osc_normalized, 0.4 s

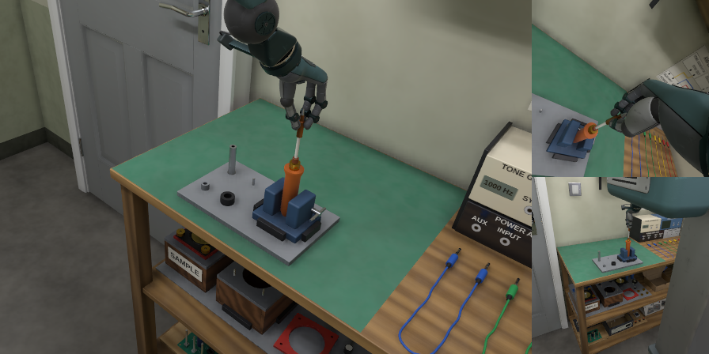R 668 -129 244, 6 -6 -100, 98 -17 6, 3, tips 16 37 124, 24 55 125, 7 54 125. Camera 69 -586 650, 61 54 -58, 70 -71 9

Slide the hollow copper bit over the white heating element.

[-0.001, -0.002, -0.120, 0.000, 0.000, 0.000, 1.00, 0.000, 0.000, 0.000, 0.000, 0.000, 0.000, 0.000, 0.000, 0.000]
